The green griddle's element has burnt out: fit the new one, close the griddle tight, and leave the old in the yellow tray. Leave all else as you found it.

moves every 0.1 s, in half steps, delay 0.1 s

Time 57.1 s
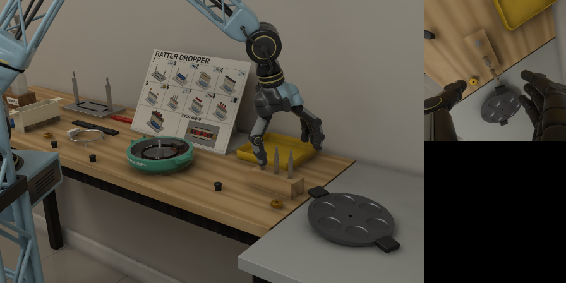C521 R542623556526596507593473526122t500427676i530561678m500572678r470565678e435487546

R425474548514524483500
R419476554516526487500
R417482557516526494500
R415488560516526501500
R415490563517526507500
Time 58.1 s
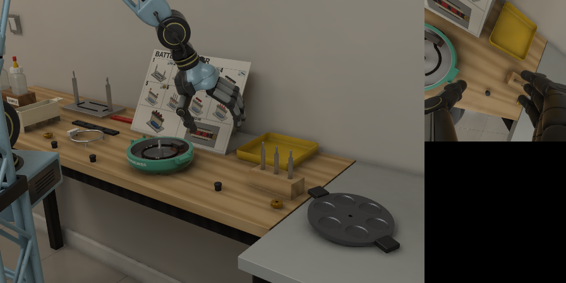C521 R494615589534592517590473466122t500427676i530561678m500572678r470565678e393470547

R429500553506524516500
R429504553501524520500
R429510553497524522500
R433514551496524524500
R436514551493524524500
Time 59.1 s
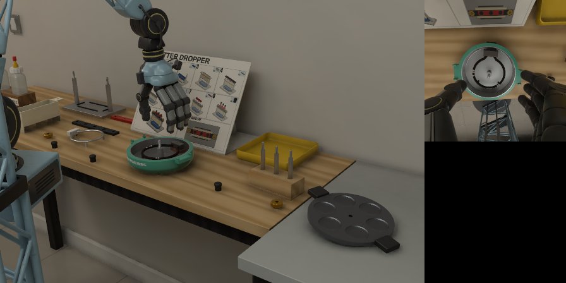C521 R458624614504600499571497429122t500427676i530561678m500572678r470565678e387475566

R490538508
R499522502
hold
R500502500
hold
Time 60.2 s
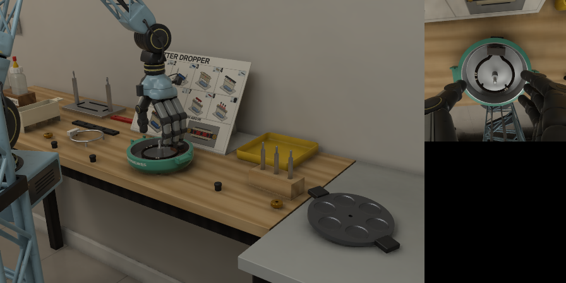C521 R457635616498600495570498428122t500427676i530561678m500572678r470565678e394481578

R504546498498500503500
R500534500
R500524500
R500518500
R500512500
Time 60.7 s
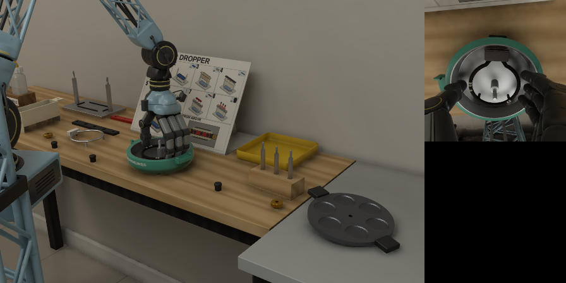C521 R458645616496600493570498428122t500427676i530561678m500572678r470565678e398486584

hold
hold
R500498500i500501500
R500496500i500502500
hold
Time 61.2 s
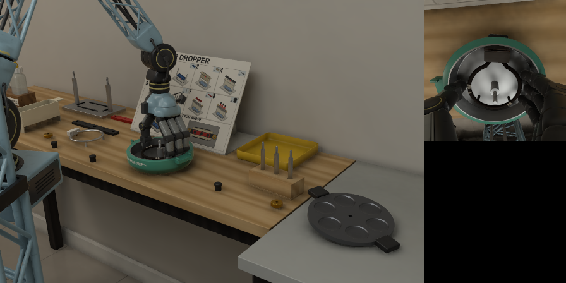C521 R458646616497600493570497428122t500427676i530560678m500572678r470565678e398486585

Ri500501500
Ri500499500
hold
Rt500514500i500489500m500490500r500490500
Rt500520501i500484500m500487501r500483501
Rt500519501i500485500m500487501r500483500
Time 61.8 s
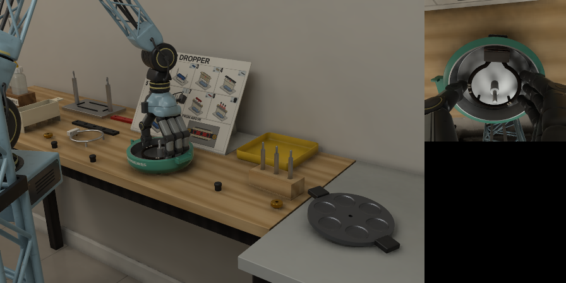C521 R458646616496600494570498428111t500432676i530556678m500567678r470560678e398486585

Rt500525501i500484499m500487500r500484500
Ri500484499m500484500r500484499
Rt500527500i500485499
Rt500528500m500486501
Rt500529500
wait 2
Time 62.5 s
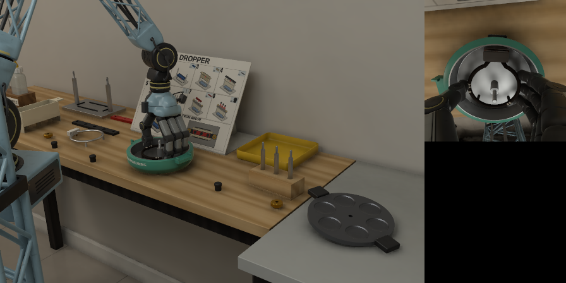C521 R458646616496600494569498428107t500432676i530553678m500563679r470557678e399486585

R500498500
R501496498
R500490500
R500480500
R500466500
R501452498
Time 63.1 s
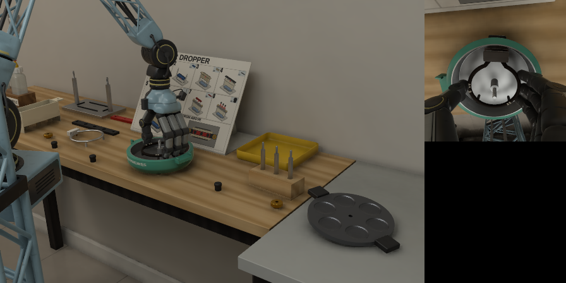C521 R458642616496600494570498428107t500432676i530553678m500563679r470557678e396484582

R503428499501496498500
R504410501502490497500
R517414500507474493500
R532432500511458488500
R540450501511448484500
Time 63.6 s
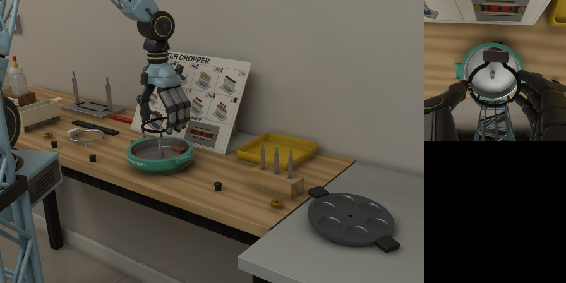C521 R462621616503600499582497443107t500432676i530553678m500563679r470557678e390475566

R541458504512442482500
R541462504509442480500
R542462502509442477500
R542462502508442474500
R542462500507444473500
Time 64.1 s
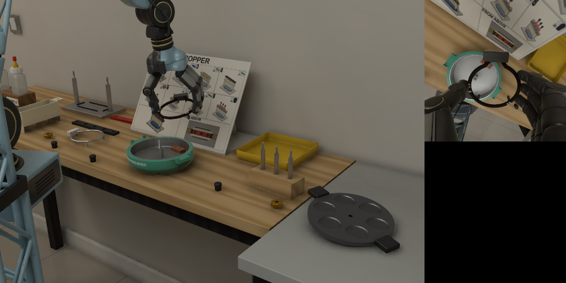C521 R473612617517598513598484489107t500432676i530553678m500563679r470557678e389472556

R542464502503444471500
R544466503499444470500
R545468505493442471500
R548474504488440475500
R553478505483436476500
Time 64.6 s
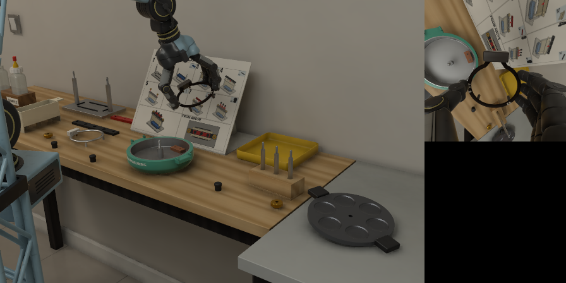C521 R485602619532591525582460542107t500432676i530553678m500563679r470557678e388469547

R555482504477432477500
R557484505474432477500
R559484506473430476500
R561482506473428476500
R561482506472428478500
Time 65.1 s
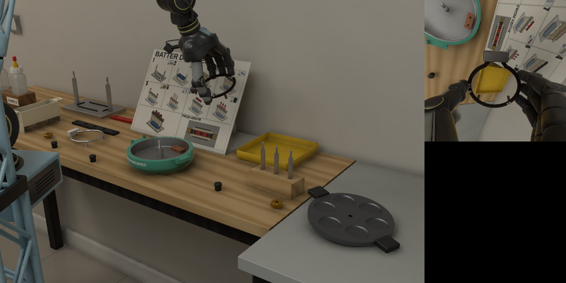C521 R501597621534590526528464589107t500432676i530553678m500563679r470557678e396471548

R560484505470430477500
R559484506470430477500
R559486506472430481500
R559492506470430487500
R557500505470432494500
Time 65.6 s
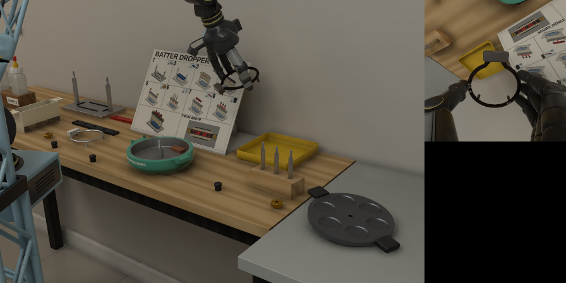C521 R519593622534591523452495588107t500432676i530553678m500563679r470557678e410476550

R553508508472436502500
R553512505474438506500
R554514506475438507500
R551512506479438510500
R551514506480436511500
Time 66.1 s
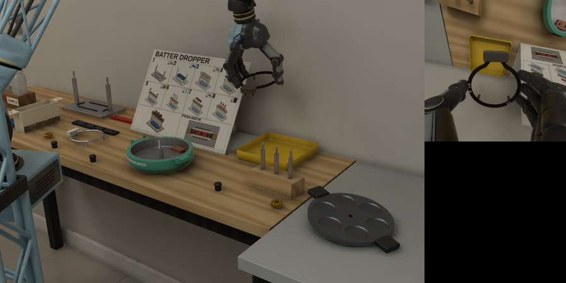C521 R532596624519597516413509549107t500432676i530553678m500563679r470557678e428484552

R551516506484436513500
R551518506486438513500
R541538504490448510500
R529568503494462508500
R515594503497480505500
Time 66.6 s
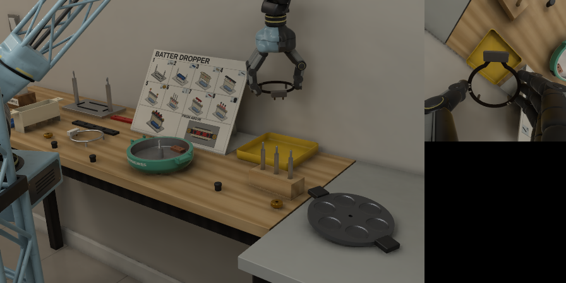C521 R544604625500600508400501494107t500432676i530553678m500563679r470557678e451502556

R506608502499494502500
R499608502
R497604501
R497584501
R498558499
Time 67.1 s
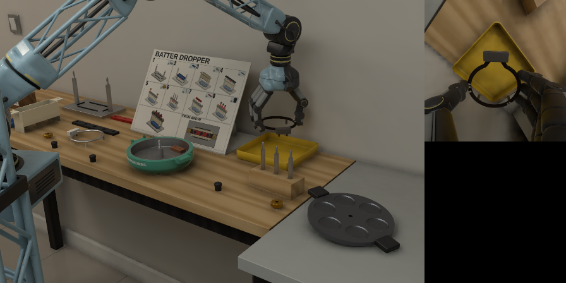C521 R545635626498600507401498488107t500432676i530553678m500563679r470557678e462516559

R498528499
R498512499
hold
R500500500
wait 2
R502518501500498500500
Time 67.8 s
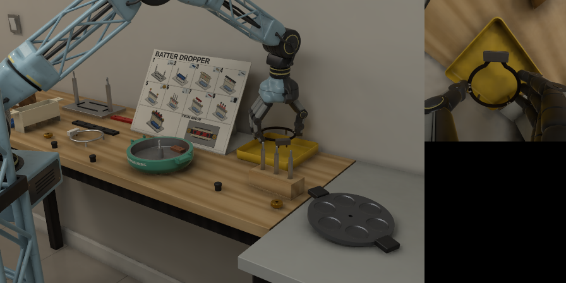C521 R545639626498600507401499489107t500432676i530553678m500563679r470557678e463518560

R503536502
R504542501
R500534500
R498528499
R500522500
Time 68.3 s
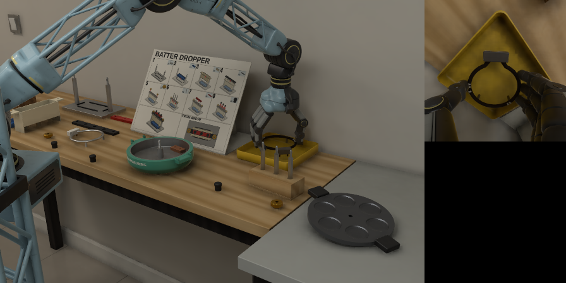C521 R546647626498600507401499488107t500432676i530553678m500563679r470557678e466522561

R500510500
hold
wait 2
R500500500
R500504500
R500508500
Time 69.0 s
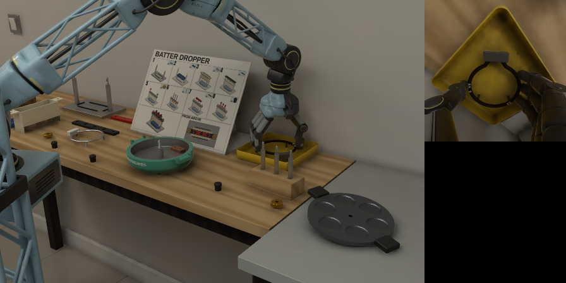C521 R546650626498600507401499488107t500432676i530553678m500563679r470557678e467524561

R498498499
hold
hold
hold
hold
hold
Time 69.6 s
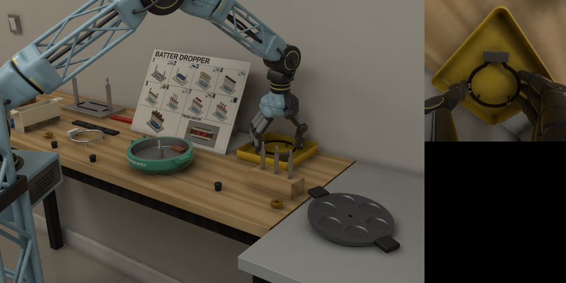C521 R546650626498600507401499488107t500432676i530553678m500563679r470557678e467523561

Rt500488499i500513500m500509500r500510500
Rt500486498i500517499m500512499r500513499
Rt500483497i500517499m500514498r500516498
Rt500489498i500506499m500507499r500506499
R500500500t500501500i500497500m500501500r500498500
Rt500507501i500494500m500497500r500494501
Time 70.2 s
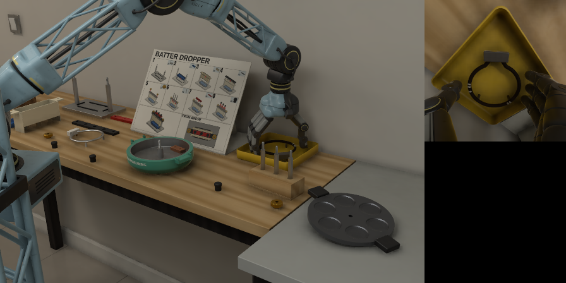C521 R546650626498600507401499488134t500418675i530568678m500576678r470569678e467523561

Rt500508501i500495500
Rt500506501m500498500
hold
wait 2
R500476500
R500446500
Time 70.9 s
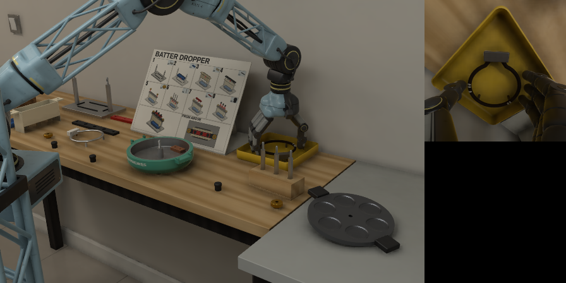C521 R546650626498600507401499488123t500426676i530563678m500573678r470565678e466523561

R500416500
R499398502
R499386502
R498384499
R496384499500502500500
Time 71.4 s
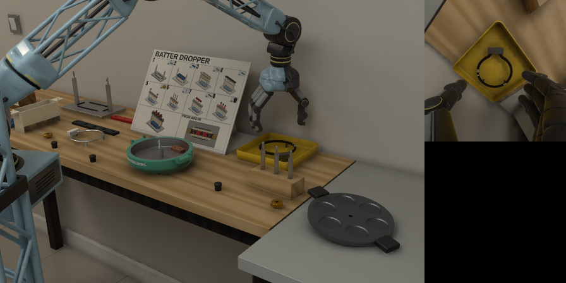C521 R546627626498600507401499488123t500427676i530563678m500573678r470565678e461514558

R486388503501506498500
R463404511505516493500
R440426517507524490500
R425450521511530488500
R418470521514534487500
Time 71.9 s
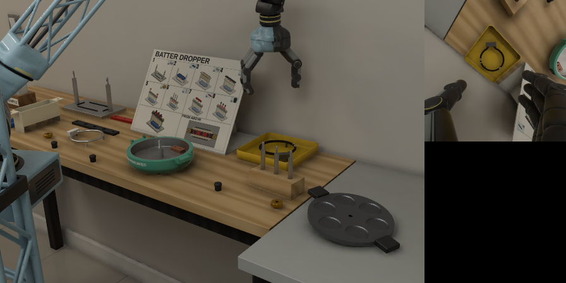C521 R539600628504599511400505499123t500427676i530563678m500573678r470565678e447498555

R416480520515534489500
R414480523517534490500
R414480523518534491500
R412480522518534491500
R411484524519534494500
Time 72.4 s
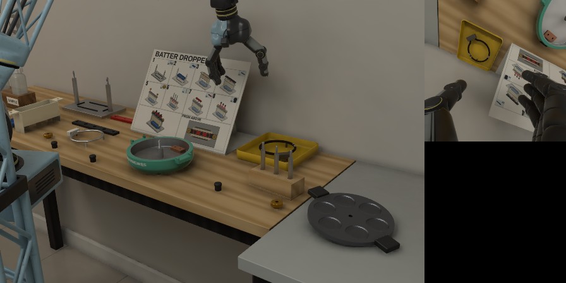C521 R516593634521595522407513533123t500427676i530563678m500573678r470565678e421481550

R408490524519534496500
R405498525519536504500
R401506527519536508500
R402514529517536514500
R403516528516536519500
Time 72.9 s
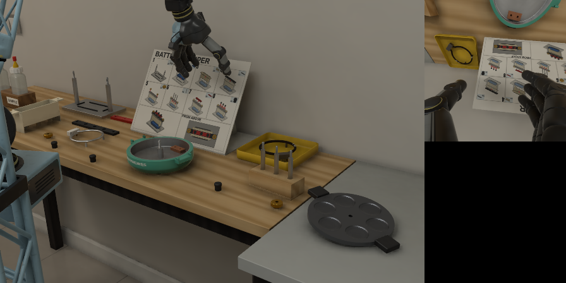C521 R487592642531590531426502567123t500427676i530563678m500573678r470565678e397471547

R403518528515536520500
R403520528515534520500
R403520528514534522500
R403520528514534522500
R403520528514536522500
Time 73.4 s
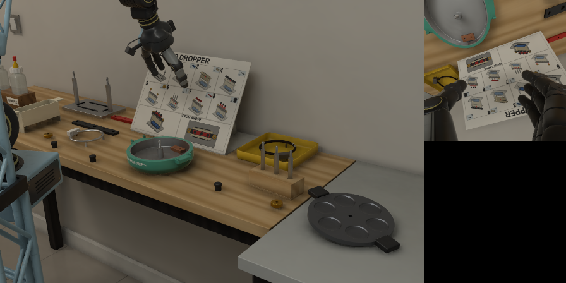C521 R461597649525591534455480587123t500427676i530563678m500573678r470565678e388469547

R403520528511536522500
R403524528509534523500
R406530527504534522500
R411538526498534520500
R417542528492532522500
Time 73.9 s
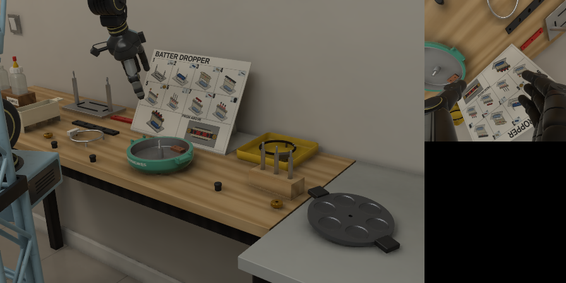C521 R437603656519592534489467594123t500427676i530563678m500573678r470565678e383469549

R421546526491530520500
R424548525489530519500
R422548524486532517500
R422548524486532517500
R422550524486530517500
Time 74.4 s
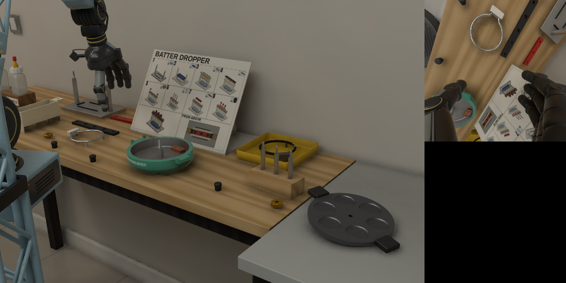C521 R412617663511598519527479594123t500427676i530563678m500573678r470565678e382474568

R425548524485530514500
R428548523485530511500
R435548521486528510500
R454544514490518508500
R475536507497510505500
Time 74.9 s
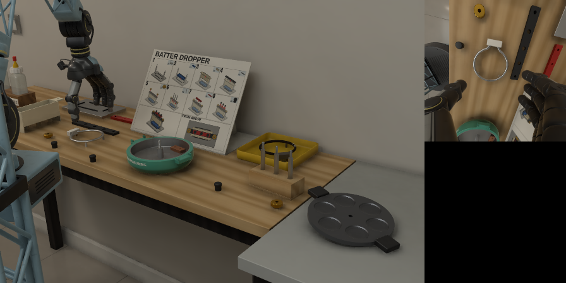C521 R393631669503600503554496584123t500427676i530563678m500573678r470565678e378482585

R491520503
R497506501499502502500
hold
R500502500
hold
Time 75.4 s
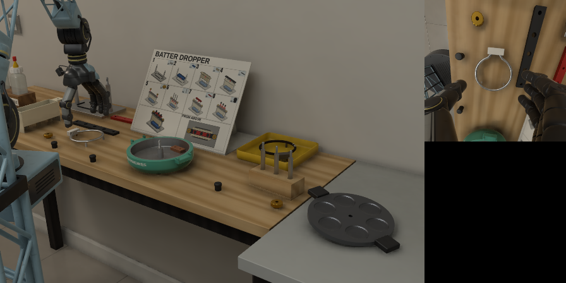C521 R391635669501600501556498583123t500427676i530563678m500573678r470565678e378484587

hold
hold
R497520498499502497500
R494542498498504496500
R493558500498506496500
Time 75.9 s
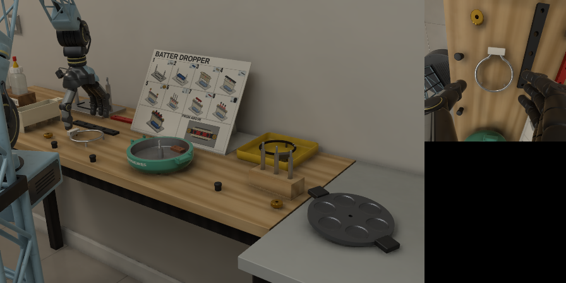C521 R390639669503600501558498582123t500427676i530563678m500573678r470565678e378486590

R494558501
R497548501498502499500
R498534499
R500526500
R501520498
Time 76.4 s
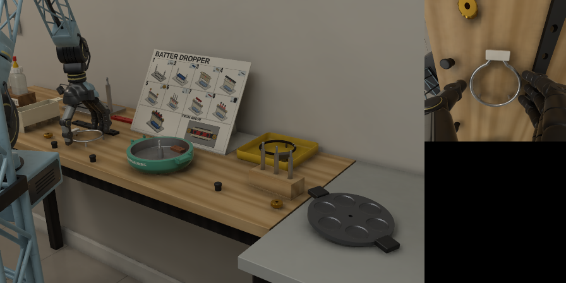C521 R389651669504600499559498580123t500427676i530563678m500573678r470565678e377491598

R500512500
hold
Rt500502500i500499501
hold
R500502500501500498500t500502500i500498502
R500498500
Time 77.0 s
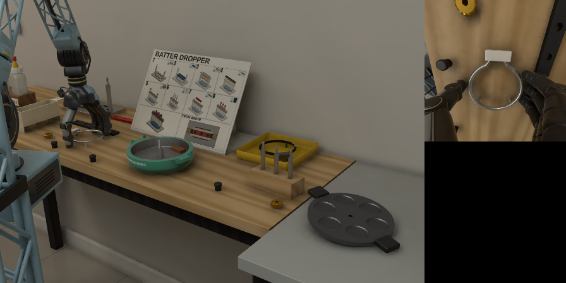C521 R389653669504600500559498580122t500427676i530563678m500573678r470565678e377492599

R500494500t500502500i500498501
R500494500t500501500i500499500
Rt500499500i500501499
Rt500499500
hold
hold
